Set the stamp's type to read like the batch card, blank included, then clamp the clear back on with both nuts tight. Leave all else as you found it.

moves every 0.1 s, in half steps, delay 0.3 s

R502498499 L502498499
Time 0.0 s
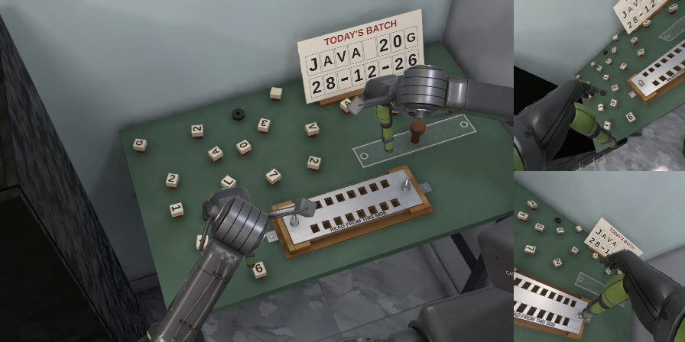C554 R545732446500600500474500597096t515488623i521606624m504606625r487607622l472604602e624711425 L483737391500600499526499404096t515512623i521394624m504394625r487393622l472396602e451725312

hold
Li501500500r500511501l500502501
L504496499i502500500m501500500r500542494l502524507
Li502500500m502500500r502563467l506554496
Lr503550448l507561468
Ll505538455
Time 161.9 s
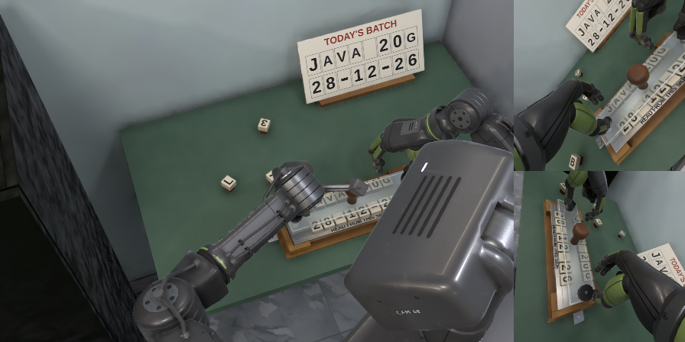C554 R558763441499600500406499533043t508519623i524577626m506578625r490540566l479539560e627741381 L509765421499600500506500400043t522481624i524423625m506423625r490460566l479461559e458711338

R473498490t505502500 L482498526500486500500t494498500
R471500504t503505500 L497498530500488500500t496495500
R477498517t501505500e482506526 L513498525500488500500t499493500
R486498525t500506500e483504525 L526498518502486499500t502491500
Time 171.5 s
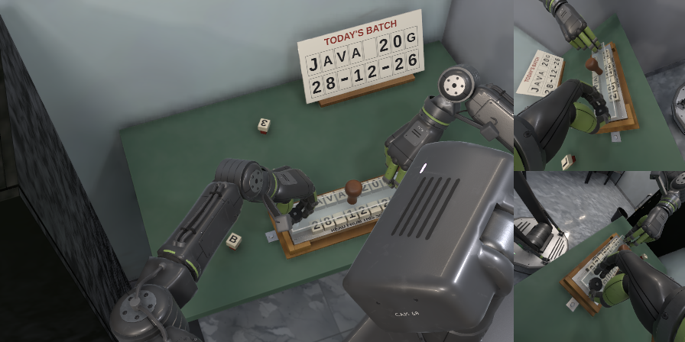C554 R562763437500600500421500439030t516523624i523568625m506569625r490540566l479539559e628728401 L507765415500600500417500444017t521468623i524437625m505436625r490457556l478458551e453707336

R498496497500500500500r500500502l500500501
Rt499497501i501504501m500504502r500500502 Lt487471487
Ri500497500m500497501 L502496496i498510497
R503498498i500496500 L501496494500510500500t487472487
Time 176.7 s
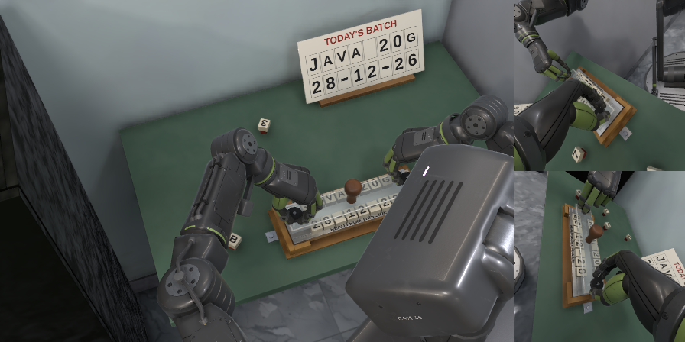C554 R562763437500600501403500526021t515528624i524562625m506566625r490540566l479539560e631738379 L507765414500600500400500504009t523464623i523443624m506435627r490457557l478458551e469707347

R499498506500530500500i498483493r500500497
R500502507500544500500t506534483i498486494r500500497l500500498 Lt493496499m500508497
R503504508502552499500t506529486i497491496m499483493r500500497l501501498 Lt493494498i500502500m500509497
R507504510502550499500t506524490i498495498m499486495l501501498 Lt494493497m500510496
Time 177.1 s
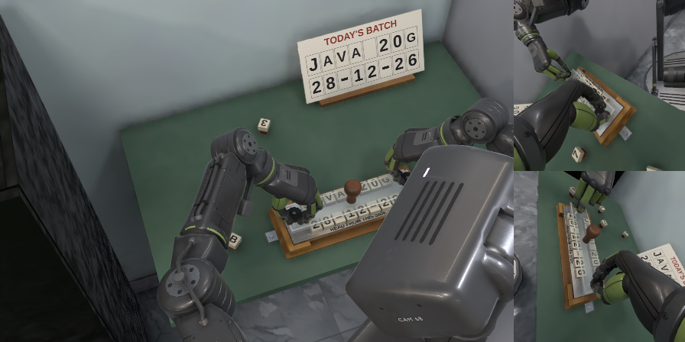C554 R562762436500600500406500535010t514535623i524557623m506565625r490540562l479539556e631739377 L507765414500600500400500504010t523464623i523442624m506435626r490457556l478458551e469707347

R507504510502540499500t507520493i499498499m499488496r500501498l500501498
R508504511500526497500t508515495i499500500m499490497r500501498l500500498 Lt494495498m500510496l500500499
R510504510500514497500t509512497i500502501m499491498l500501498 Lt494496499
Rt508509497i500503501m499493498r499501499 Lm500510497
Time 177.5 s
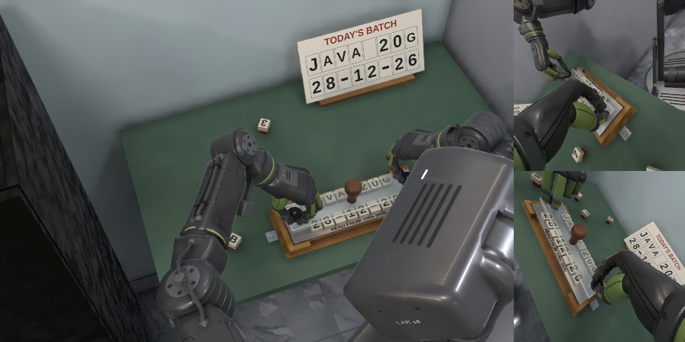C554 R561762436499600500424499565009t508535622i523554622m507565625r490540558l479541553e627744371 L507765414501600500400501504008t522463623i523444624m506434627r490457556l478458551e469707347

Rt507508498i499503501l500501499
Rt506507498i499502500m499494498r499502499 Lm499509497
R508506507500506497500t506511497i499499500m499492498 Lt494497499i500499500m499508497
R510506507500512497500t507513496i499498499m499490497 Lt494498499i500498500
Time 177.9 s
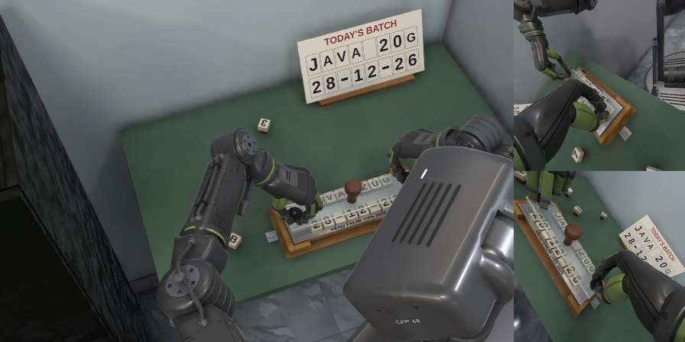C554 R561762437499600500427499569011t510535623i524557624m507565625r490541557l479541551e626744370 L507765414500600500400500504009t522463623i523444624m507435627r490457556l478458551e469707347

R512506506500522497500t507516495i498496499m498489497 Lt494499499l500500501
R512506506500540497500m498489496e471524481 Lm500508497r499500501
R512506506500556497500t507515495i498497499e457532479 Lt494496499i500501500m500509497e500490503
R513506508500558497500t507513496e455530483 Lt495492498i500503499m500511496
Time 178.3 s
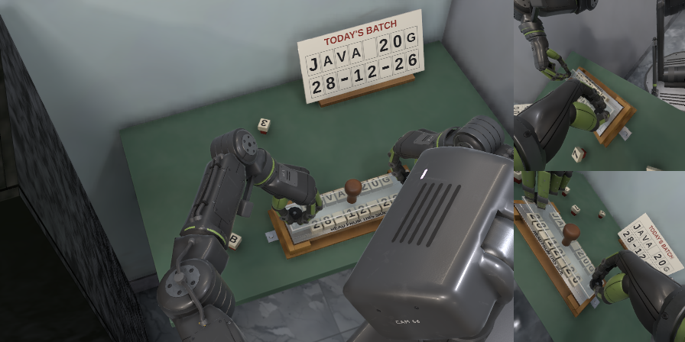C554 R561762437499600500432499574011t510536623i524558624m507566625r490543556l478542551e625745369 L507765414501600500400501504010t522464623i523443624m506434627r490457556l478458551e469707347

R514506509500552497500t508510497i498499499m499489497 Lt495490497i499504499m499512496r500500499
R516504508500538497500t507504499i499503500m499492498l500500501 Lt495492497i499502499m499511495
R514506502498522497500t505506498i499500500r500500501 Lt494495498m499511496l501500499
R510506500498512497500t504507497i499497499m499493498 Lt494496498i500499500m500510496
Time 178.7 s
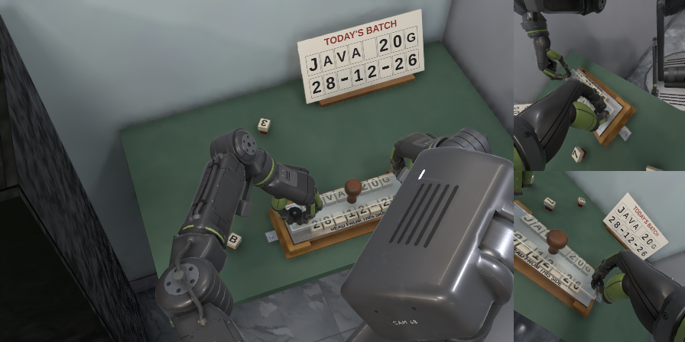C554 R561762437499600501463498593010t511536623i524558624m507565625r490543556l478542551e616752366 L507765414501600500400501504007t522462623i523445624m507434627r490457557l478458552e469706347

Rt502508497m500493498r500500501l501499501 Lt494496499
Rt502510497i498495499m500493498r500500501 Lt494495498r500499500
Rt502511497 Lt494493498i500501500m499511496
R506508498499504498500t502512496i498495498m500492497
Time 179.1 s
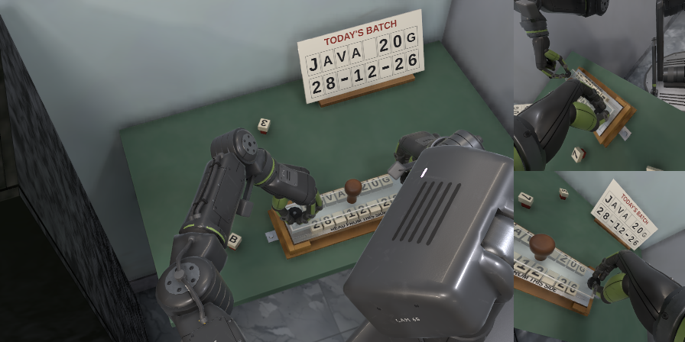C554 R562762438499600501472499596011t515536623i524561624m506564625r490543557l478541552e614753366 L507765414500600500400500504008t522463623i523444623m507435626r490457556l478458551e469706347

R505508496499510498500t502513495i499494498 Lm500510496
R502508496498520497500t502514495m500491497 Lt494494498
R502508496498538497500t503515494i498493498m500490496r500500499l500501499 Lt494496498i500499500
R502508496499552498500t503514495m500491496 Lt494497499m499509497
R502508496497554500500t504513495i498494498r500501498
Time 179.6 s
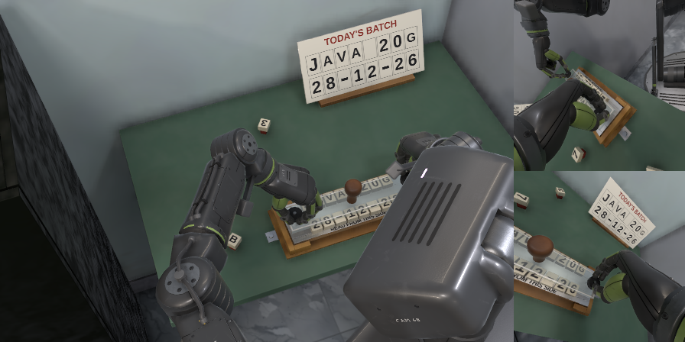C554 R562762437499600502477498597011t514537623i524561624m506564625r490543558l479541552e613753365 L507765414500600500400500504008t522463623i523445624m507435626r490457556l478458551e469706347

R504506495497550500500t505512496m499492496 Lt494495499
R505506496499536498500t507511497i499495499m499492497 Lt494494498i500501500m499510496
R502506496498522497500t507510497
R502506496i498496499 Lt494495498i501500500
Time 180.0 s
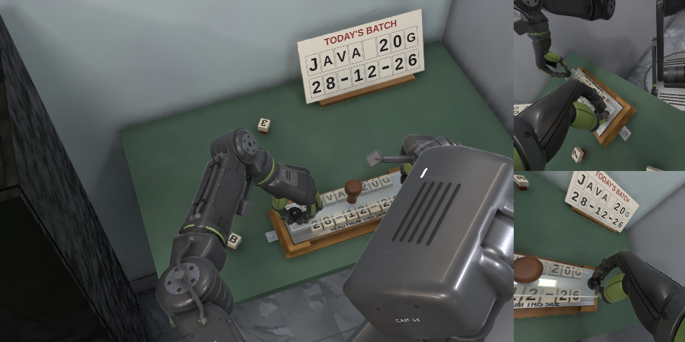C554 R562762437499600501511499599010t509536622i524560624m507564625r490543556l478542551e603758366 L507765414500600500400500504009t522463623i523444624m506435626r490457556l478458551e469706347

R502506496497504500500t508509497m499493497 Lt494496499i500499500m500509497
Rt508508498i498497499m499494498
Rt508507498 Lt494496499
R502506496m500495498
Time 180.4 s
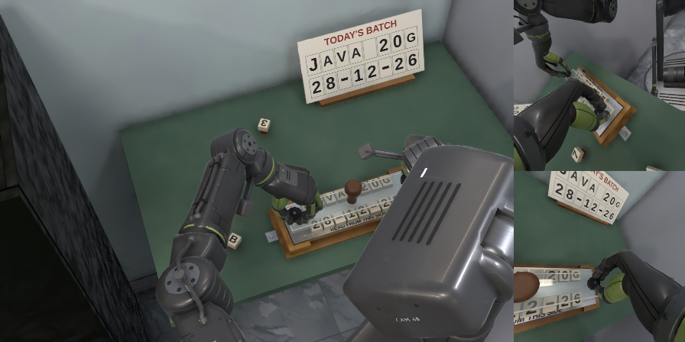C554 R562762437499600501524499597010t508537622i524560625m506564625r490543556l478542551e598759367 L507765414500600500400500504008t522463623i523444624m506435626r490457556l478458551e469706347

R498508497t507502500i499500500m500497499r500499502l501499501 Lt494497499
R494508495499500498500t507494501i500505500m500502500r500499503l501498505
R494508495497498500500t507489502i500509501m500506501r500498508l500499505 Lm500508497
R495508496497496500500t505488502i500509501m501506501r500498507l500499504 Lt494497499
R496506498497492500500t504486502i500507501m501506501 Li500499501
R496506495497490500500t505485503i500502500m500502500r500500502l500500502 Lt493497499
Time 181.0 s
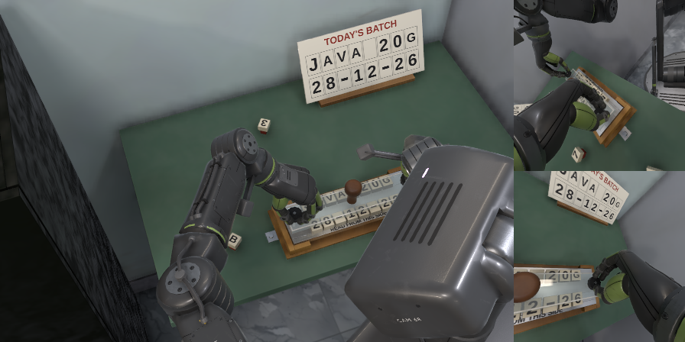C554 R562762437500600501523499597015t512535622i524564625m506565625r490542560l478540555e598759367 L507765414500600500400500504009t522464623i523443624m507435626r490457556l478458551e469706347

R498504497500484500500t503489502r500500502l500500502 Ll500500501
R499500498500474500500t500499500i500499500m500499500
R500498497500452500500t498504499e559480496 Lt493499500m499507498r500501501
R502498499500430500500
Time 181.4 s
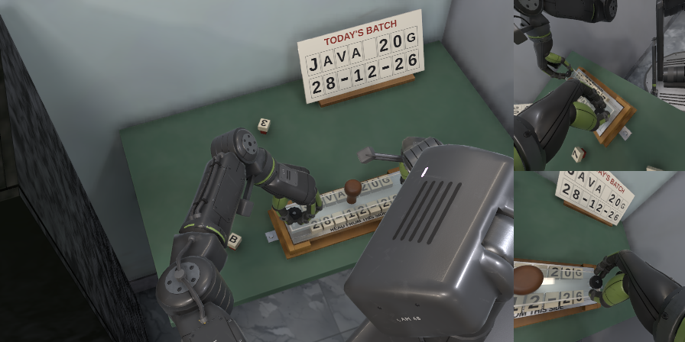C554 R561763437500600500517500598034t516521625i524570625m506570626r490541565l478540558e599759367 L507765414500600500400500504010t523464623i523442625m507435626r490457556l478458551e469706347

R502498499500420500500l501499501 Li500499500r500501501l501501501
R499498498498422501500t500501500 Lt493500500m499506498r500501502l501501502
R498498497498442501500 Lt493501500i501498500
R498498497498466501500t500505500i500495500 Lm500505498r500501503l500501502
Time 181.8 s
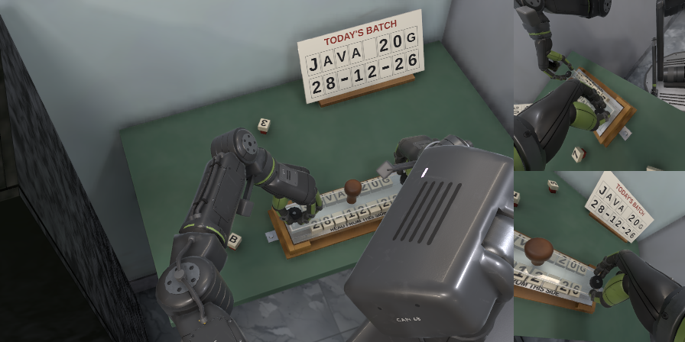C554 R562763437501600500469500595031t515524624i524569625m506570626r490540566l478539559e615753366 L507765414500600500400500504011t523464624i523442625m507435627r490458557l478459552e468706347

R499498498500486500500t500504500 Lt493501500l500501502
Rt500504500i500495500 Lt493499499i500501500m500506498
R499500498t500504500i500495500 Lt493497499l501500500
R499500498500502500500i500499500 Lt493496498i499502499m499507497r500499498l501499498
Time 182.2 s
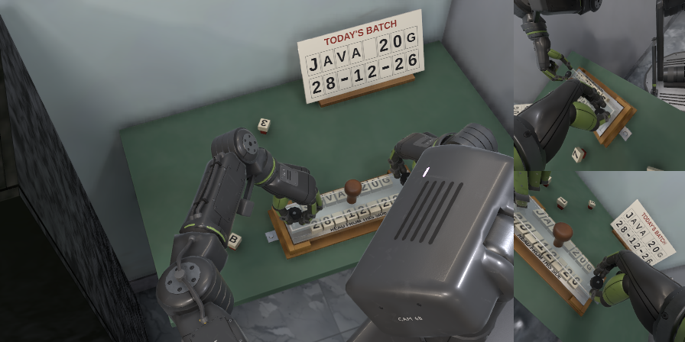C554 R562763436500600500442500582027t515526624i524567626m506570626r490540566l479539560e623748368 L507765414500600500400500504012t522465624i524440625m507435627r490459560l478460554e468706347

R499500498500504500500t500500499i499498500m500498500 Lt494495498i499502499m499508496
R499500498500506500500t502515495i498491497m500491497r500500498l500500499 Lm499508497r500499497l500499498
R500498500500508500500t504531487i497482493m499484493r500500497l500500497 Lt494492498i500503500m500510497l500499498
R500498500500516500500t504535484i497480492m499482492l501500497 Lt494488496i500505499m500512495r500499498
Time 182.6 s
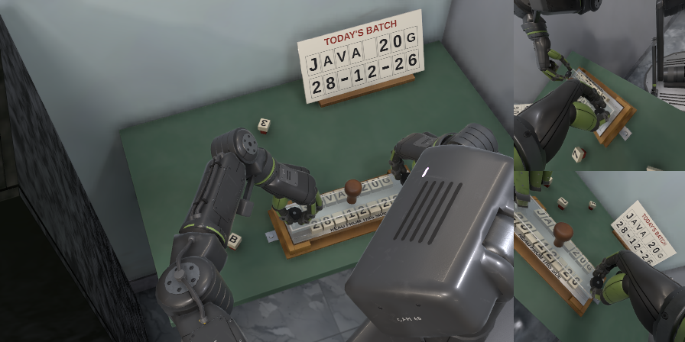C554 R562763436500600500443500582023t515529624i524565626m506569626r490540566l479539560e623748368 L507765414500600500400500504010t522464623i523442624m506435627r490458560l479460554e468706347

R501498502500530500500t503527489i498484494m499486494r500500497l501501497
R504498502500544500500t505530487i497483493m499484493r500500497l501501497 Lt494490497m499512496
R506498501502550499500t507533485i497481493m499481492r500500497 Lt494494498i499500500m499511496r499500499
R508498501502550499500t509536482i496481492m499478490r500500497l500500498 Lt494496499i500499501m499510497
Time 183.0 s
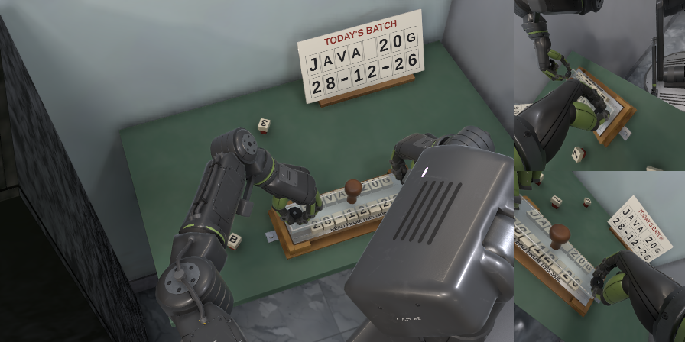C554 R561763436500600500451500587018t514532623i524562625m506568625r490540564l479539557e621749367 L507765414500600500400500504007t523462623i523445624m507435626r490457557l478459552e468706347

R511498502502540499500t511534484r500500497l500500498 Lt493499499i500498500m499509497
R510504500502526499500t507527486i496487494m499484493l500500498 Lt493500500i501498501m499508498
Rt508524489i497490496m498485495r500501498l500501498 Lt493501500i500497500r500500502l500500501
R513504501499506498500t508520491i497492496m498487495r500501498 Lt493501501i500498501m499507498r500501503l501501502
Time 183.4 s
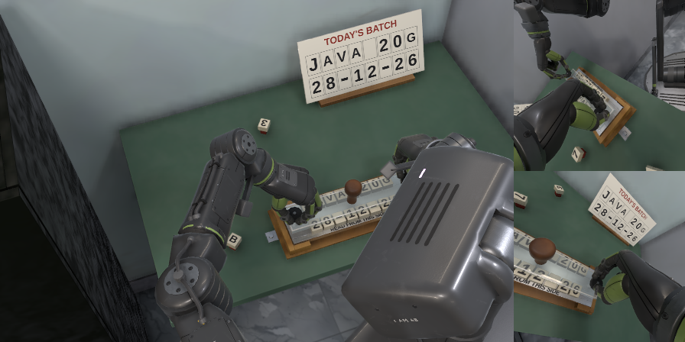C554 R561762437499600500482500598010t511537622i525557624m507567624r490540560l479540554e613754366 L507765414501600500400501504007t522462623i523445624m507434627r490457556l478459551e469706347

Rt508517493i497493497m499489496l500501499 Lt493502500i500498500r500501503l501501503
Rt507515495i497494498m499490497r499501499l500501499 Lr500501503l501501503
Rt507513495i498495498m499491497 Lt493502500
R513504498499512496500r500501499 Lt493501500r500501502l500501502
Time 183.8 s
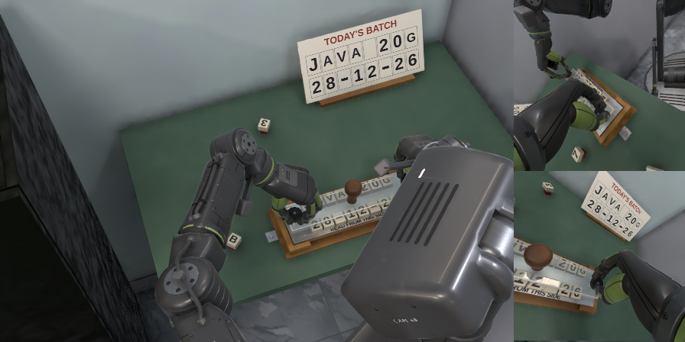C554 R561762437499600501489499599010t510537622i524557624m507567624r490541557l478541551e610755366 L507765414501600500400501504011t522464624i523442625m507434627r490458559l479459553e469706347

R513504498499524496500t507512496r500502499 Lt494496499i500502500m500509497l500500501
R513504498499538498500t507513495m499490497 Lt494493498i500504499m500511496r500499498l500499498
R513504498499546498500t508517494i497493497m499487496 Lr500499497l501499498
R516504498499538498500t508517493i497492497 Lt494495498m499510496l501499498
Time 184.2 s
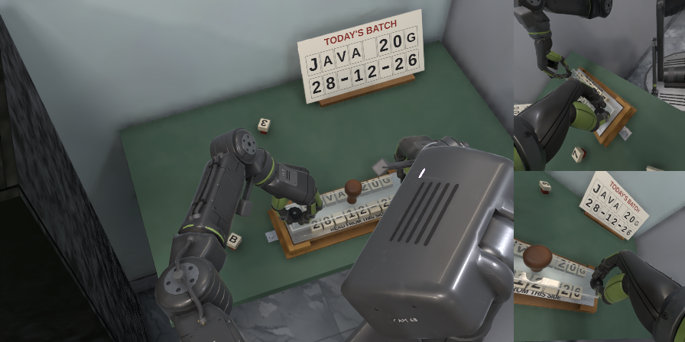C554 R561762436499600501495499600010t509538621i525558624m507568625r490542556l478542551e608756366 L507765414501600500400501504011t522464623i523441625m507434627r490459562l478460556e469706347

R516504498498524497500t509518493m499485495 Lt494497499i500499500r500499497l500499498
Rt509517493 Lt493499500m499509497
R518504497t509516493m499486495
Rt509515494i497494497 Lr500500501
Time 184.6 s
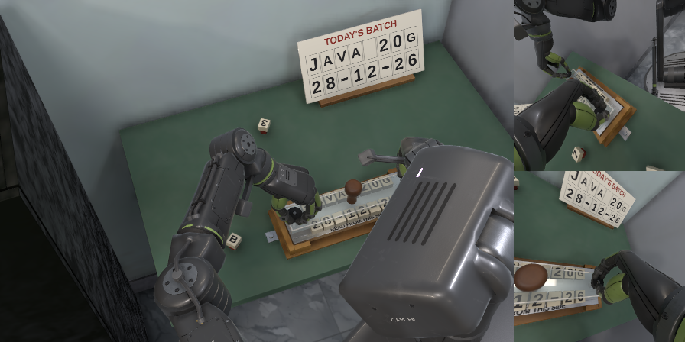C554 R560762436498600501517499598009t508539621i525557624m507569625r490543556l478542551e601758366 L507765414501600500400501504008t522462623i523444624m507434627r490458559l479459554e469706347

Rt509514495i497495498m499487496 Lt493499499m499508497l501501501
R518504497498508497500t509513495 Lt493501500i500499501
R516504495498520497500m499488496 Li500498501m499507498r500501502l501501502
R517504493498530497500t509512496 Lt493499500i500499500m499508497
R517504493498532497500t508510497i497496498m499488496
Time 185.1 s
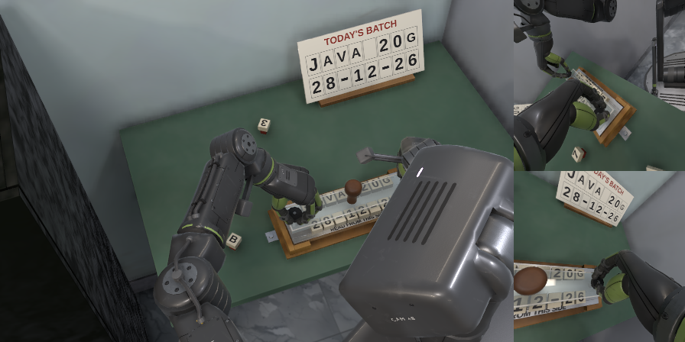C554 R560762436499600501520499598009t508539621i525557624m507569625r490543556l478542551e600759366 L507765414501600500400501504010t522463623i523443624m507434627r490458558l479459553e468706347

R518504494498528497500t507504499i497499499m499490497r500500501l500500501 Lt493500500
R518506494498520497500t505497501i498501500m499493498r500499502l501500502
Rt504493502i498503500m498494499r500499503l501499503
Rr500498503l501499503 Lt493499499i500501500r500500499
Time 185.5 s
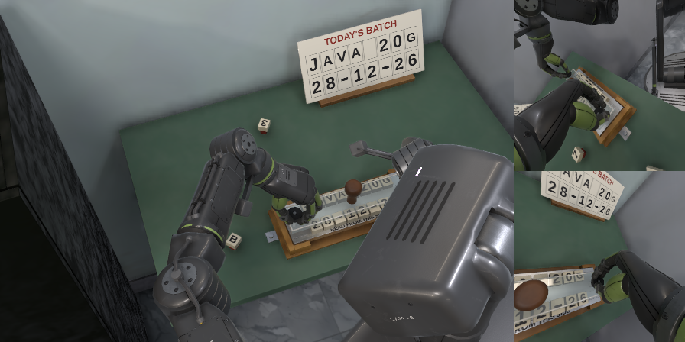C554 R560762436499600501537500593007t511542620i525557624m508571625r490543556l478542551e594760368 L507765414501600500400501504010t522463623i523442624m506434627r490459560l479460554e468706347

Rt500498501i498501500m499492499r500499503l500499503 Lm500509497l500500499
Ri498501501 Lt494498499
Rr500500502l500499502 Lt494496499i500501500m500510497r500499498l500499498
Rt500502500i498500500m499491499 Lt494495499i500502500
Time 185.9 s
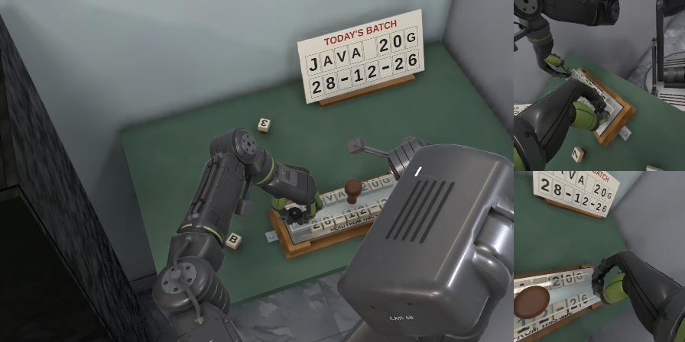C554 R560762436499600501539499592013t515536622i525557624m507571625r490541560l479540555e593760368 L507765414501600500400501504010t522463623i523443624m507434627r490459559l479460554e468706347

Rt501503500 Lm499510496r500499498l500499498
Rt501504499i498499500m499490498 Lt494496499r500499498
Lt493498499i500499500m499509497
R519506496t500497500i499503500m499494499r500500501 Lt493503500i500495501m499505498r500501501l500500501
Rt499486502i500512501m499500500r500500502l501500502 L495498506t493512501i500487501m499497498r500503504l501502505
R516508495t499479502i499518501m499505500r500499503l501499502 Lt493518501i500483501m500491498r500502505l501502507
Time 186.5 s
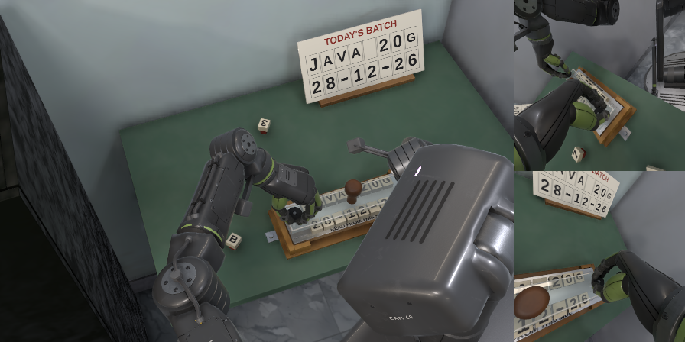C554 R560762436499600502539499592009t516539622i525556624m507571625r490541562l478539556e593760368 L507765414501600500400501504008t522463623i523444624m507434627r490457557l478459551e468706347

R514508499498504497500t499483502i499520502m499505501r500499503l500500502 L498498507t492518501i500486500m500491499r500501507
R514508502498502497500t500490501i499521502m499504501l500500502 L502500503498496501500m500493499l500501504
R515506504i499523503m499503501 Lt499504500m500498500r500500504l500500502
R515506504499500498500i498525503 L503500500500496500500
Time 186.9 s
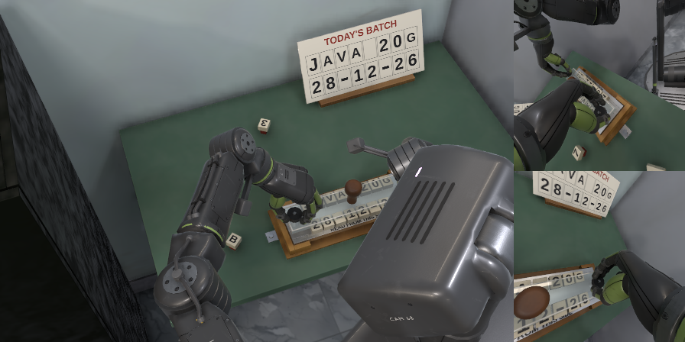C554 R560762436499600501539499592022t515528623i525559623m507572624r490541564l479539558e593760368 L506765415500600500400500504027t518473624i524432625m506429626r490460560l479460556e469705348

R511504502499496498500 L503498500500494500500t501499500
R502498499500486500500i500497500m500499500 L499498498500486500500m500501500
R496496498500474500500i501491500 L495498496501474502500t500499500
R496498495500448500500m501499500 L495498496501448502500
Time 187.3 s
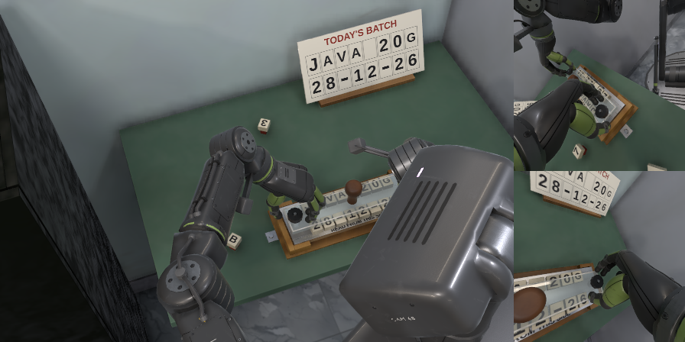C554 R561763437500600500539500592045t515518624i524581626m506577625r490540566l479539560e594760367 L507765416500600500400500501043t515483624i524424625m506424625r490460566l478461560e469705348

R499498496500426500500 L498498497502424499500
R502498496500420500500 L502498496502420499500e439494458
R502496496498424501500i500499500 L503498498502424499500
R502498499498426501500 L503498498500426500500e469486478
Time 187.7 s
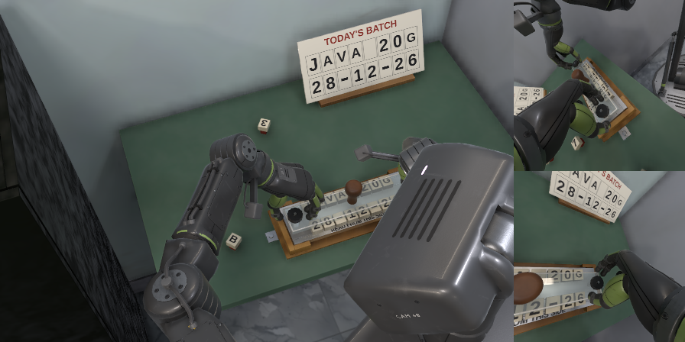C554 R561764437500600500510500600043t515518624i524576625m506576625r490540566l479539560e605757365 L506765416499600500404499471042t515482624i524424625m506425625r490460566l479461560e458708340

R500498497500426500500 L502500496499426498500e485516479
R500498497500426500500 L503500498500426497500e500544480
R500498497498420501500 L502498499502422499500
R500498497498414501500 L500498500500418500500
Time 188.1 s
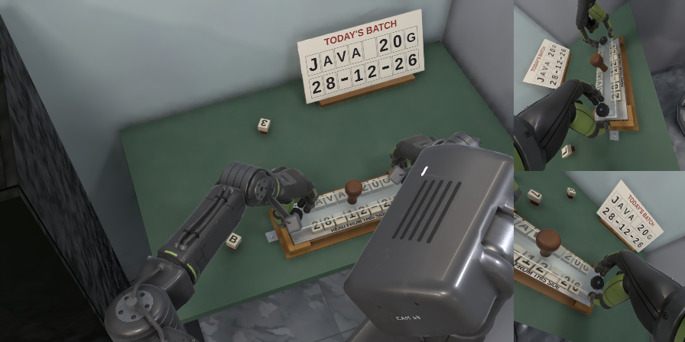C554 R562764437500600500454500589042t515518624i524575625m507576625r490540566l479539560e622748367 L507765416499600500435499424042t515482624i524424625m506425625r490460566l479461560e451706334

R503498498498412501500e536454553 L498496501500436500500
R502498499498416501500 L500498500501460502500
R499498498498436501500 L499500498501480502500
R498498497498460501500
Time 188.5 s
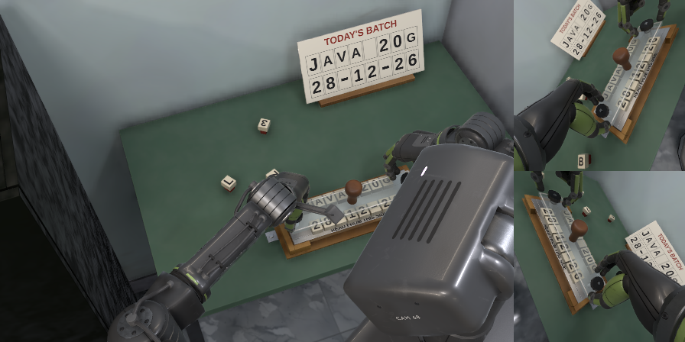C554 R562764437501600500415500553042t515518624i524575625m507576625r490540566l479539560e631740373 L507765416500600499481499402042t515482624i524424625m506425625r490460566l479461560e453712333

R499498496498482501500
R500496497500494500500
hold
R500498497
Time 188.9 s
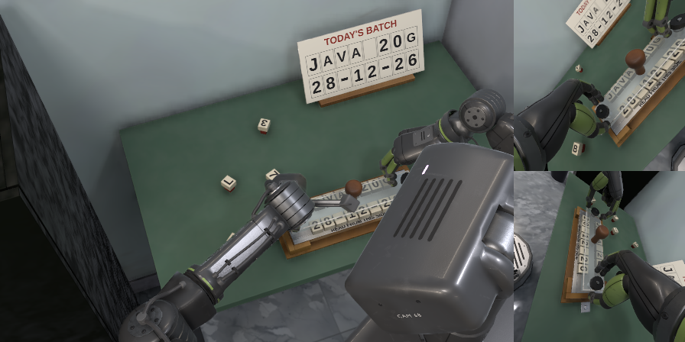C554 R562764437500600500400500508042t515518624i524575625m507576625r490540566l479539560e634733384 L507765416500600500501500400042t515482624i524424625m506425625r490460566l479461560e455715334

hold
hold
Rt500511500i500489500m500489500 L500496497t500490500i500510500m500510500
R502498496t500512500i500488500m500488500 Lt500488500i500512500m500512500
Rt500512500i500488500m500488500 L503496498t500489500i500512500m500512500
